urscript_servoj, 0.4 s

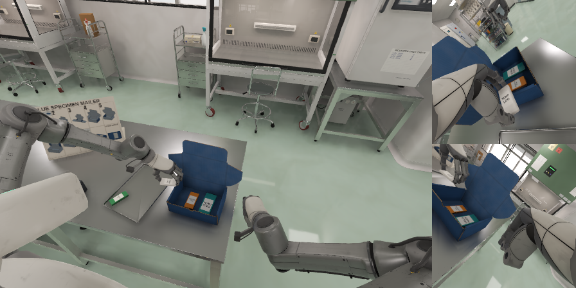R joints 75 76 -118 134 -15 -48 112, 525 -205 164, 24 9 -97, 90 35 26, 0, tips 23 48 87, 19 51 134, 7 47 81, -11 44 72. L joints 85 60 -119 94 -20 20 88, 608 164 129, 8 -2 -100, -17 98 -3, 70, tips 12 -7 134, 25 -93 136, 6 -94 135, -11 -88 131. Torso joints 781. Base. Camera 83 -193 894, 72 19 -66, 28 -96 3
servoj([1.3114, 1.3232, -2.0644, 2.3460, -0.2573, -0.8460, 1.9487]) # right
rq_move(255) # right
set_thumb([0.023, 0.048, 0.087]) # right
set_index([0.019, 0.051, 0.134]) # right
set_middle([0.007, 0.047, 0.081]) # right
set_ring([-0.011, 0.044, 0.072]) # right
servoj([1.4908, 1.0481, -2.0783, 1.6482, -0.3461, 0.3490, 1.5439]) # left
rq_move(83) # left
set_thumb([0.012, -0.007, 0.134]) # left
set_index([0.025, -0.093, 0.136]) # left
set_middle([0.006, -0.094, 0.135]) # left
set_ring([-0.011, -0.088, 0.131]) # left
set_torso([0.781])
set_base([0.000, 0.000, 0.0000])

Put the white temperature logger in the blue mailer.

set_thumb([0.022, 0.048, 0.088]) # right
set_index([0.019, 0.052, 0.135]) # right
set_middle([0.007, 0.048, 0.080]) # right
set_ring([-0.011, 0.043, 0.072]) # right
servoj([1.5307, 0.8460, -2.0666, 1.5528, -0.3338, 0.4000, 1.5450]) # left
rq_move(119) # left
set_thumb([0.012, -0.025, 0.133]) # left
set_index([0.024, -0.082, 0.136]) # left
set_middle([0.007, -0.086, 0.135]) # left
